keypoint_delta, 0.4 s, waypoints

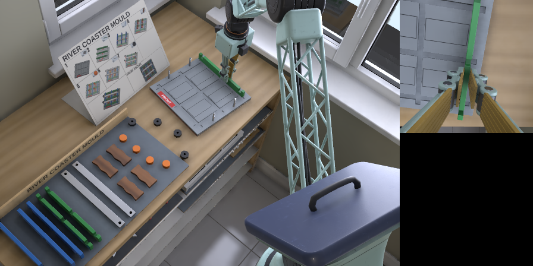R 237 1421 1238, 0 100 0, 74 0 67, 11. Camera 2289, 8 83 56, 100 -9 0

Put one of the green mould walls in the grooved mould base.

R501501499508499507492499493
